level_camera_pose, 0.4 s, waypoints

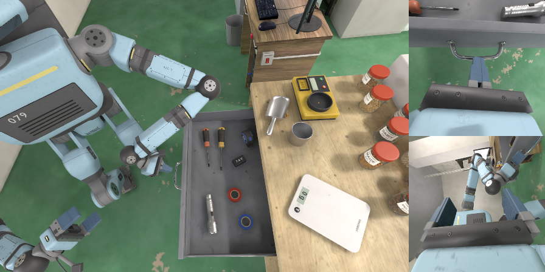R -423 611 72, 70 0 72, 0 100 0, 94. L -236 801 278, 66 75 -10, -15 0 -99, 0. Camera 1650, -8 88 48, 100 10 0
R394653268570500572500600500094 L441700320566575490485500401000

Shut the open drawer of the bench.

L439711319570571489485500401000
